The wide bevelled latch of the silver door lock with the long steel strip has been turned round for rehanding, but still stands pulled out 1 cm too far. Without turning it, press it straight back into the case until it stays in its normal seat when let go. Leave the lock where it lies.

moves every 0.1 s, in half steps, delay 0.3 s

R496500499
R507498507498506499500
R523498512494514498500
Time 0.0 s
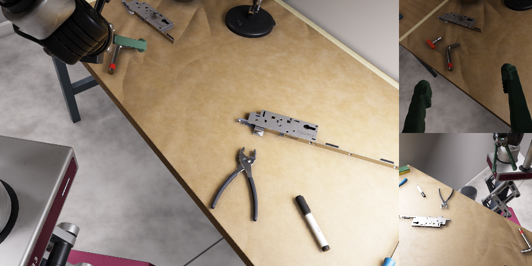C551 R465630411505567574599504491096e411518331

R543500516490522500500
R558500519488528499500
R565502523488532499500
R565504523490534500500
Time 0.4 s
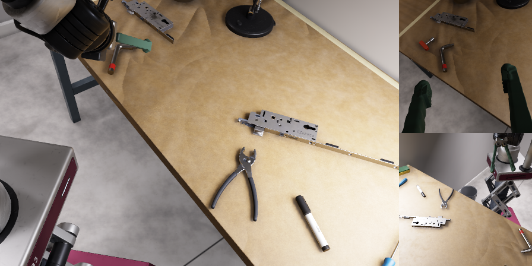C551 R470630413511570570598503481096e411518332

R564508521490536500500
R562510520493536500500
R563512519493536500500
R563514516496536499500
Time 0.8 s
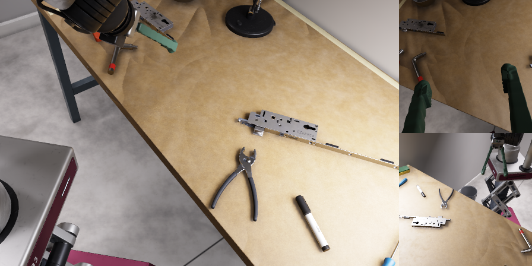C551 R485631418527576559590501457096e416519338

R561518515498536499500
R558522515498536499500
R557526514498536499500
R555526513500536497500
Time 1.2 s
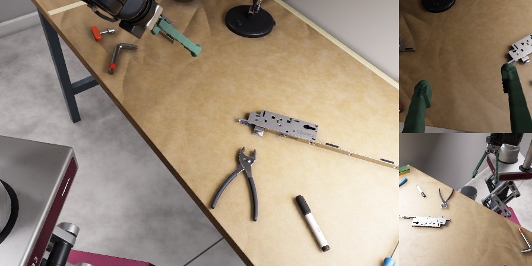C551 R500635421541578547576499435096e423521347

R555528510502536494500e562534555
R551530508505536494500
R551534508505534494500
R550536506503534492500
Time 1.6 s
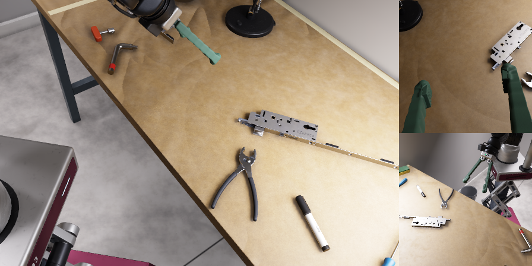C551 R514642424555577532552498415096e431526358

R547538507501534491500
R544538505503534490500
R543542502504534488500
R543544502504534488500
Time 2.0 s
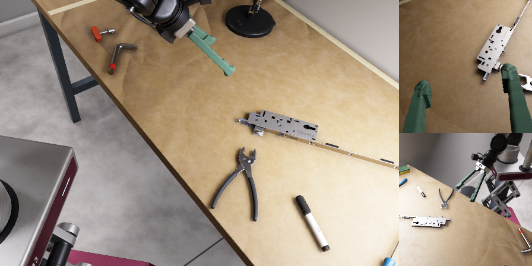C551 R524649425564574519531498405096e440533369

R542546501502534487500e545572567
R538548498502534487500
R536552499501532486500
R535552496499532484500
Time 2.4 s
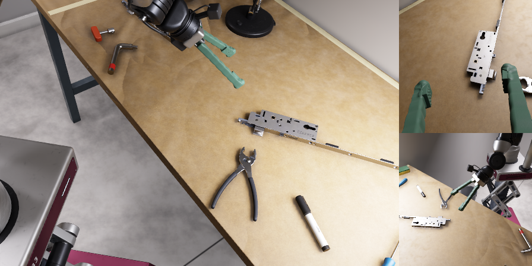C551 R535659425573568503506498400096e446545382

R531548495499530484500
R525542496501524486500
R518534496499518487500
R512526497499514492500
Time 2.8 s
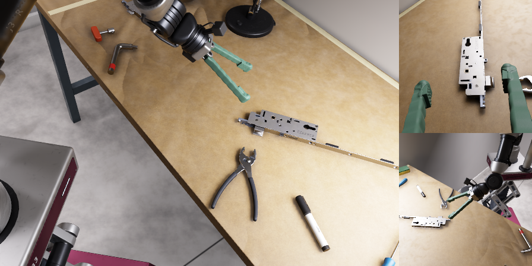C551 R543671424578560484481499402096e452561395

R506514499499508494500
hold
R497498498
hold
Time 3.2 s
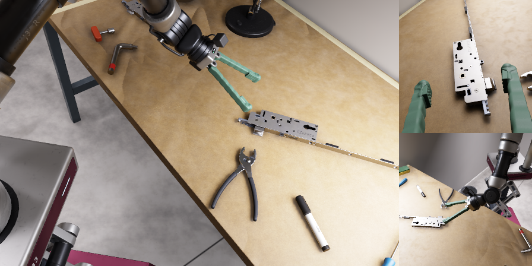C551 R546677424580554475470500405096e454571401

R497500500
hold
hold
R494498501
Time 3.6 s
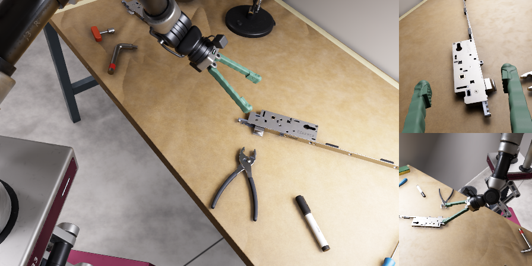C551 R546677424580554475470500405096e454571401

R494498501
hold
hold
R509524491
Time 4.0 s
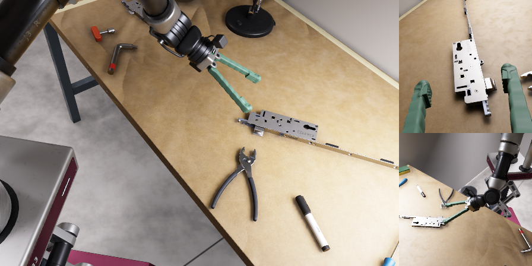C551 R546677424580554475470500405096e454571401

R522550484
R530566480
R533566482
R524556488
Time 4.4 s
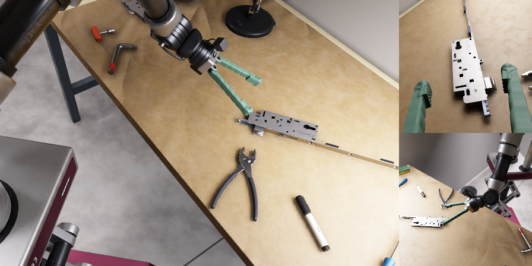C551 R549682422580554475470500405096e456575402

R519544491
R511530495
R505518496
R501508498
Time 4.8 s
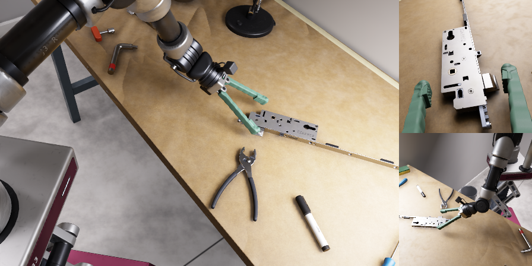C551 R555695419580554475470499405096e462586404

hold
R497500500502500501500
hold
hold
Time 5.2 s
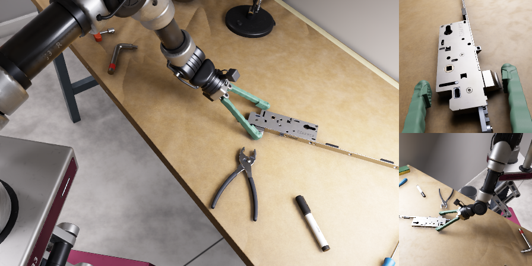C551 R556698419580554475470500405096e463588404

R498500503500500500460
R500500507500500500460
R500500507501500498490
R498502499500500500472
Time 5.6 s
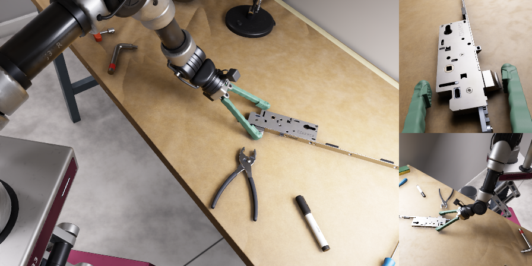C551 R556698419580555475470500405094e463588404

hold
hold
hold
hold
